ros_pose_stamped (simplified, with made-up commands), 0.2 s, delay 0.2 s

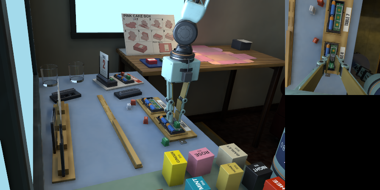R 568 -126 921, 0 0 -100, -95 -32 0, 23. Base. Camera 771 754 1402, -7 -91 -41, -100 5 7
pose: {position: {x: 0.5683, y: -0.1264, z: 0.9208}, orientation: {x: -0.812, y: 0.584, z: 0.000, w: 0.000}}
gripper: {position: 0.0228}
base: {forward: 0.0000, left: 0.0000, turn_left: 0.000}

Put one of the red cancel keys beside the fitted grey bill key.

pose: {position: {x: 0.5833, y: -0.1313, z: 0.9363}, orientation: {x: -0.796, y: 0.605, z: 0.000, w: 0.000}}
gripper: {position: 0.0298}
base: {forward: 0.0000, left: -0.0001, turn_left: 0.000}
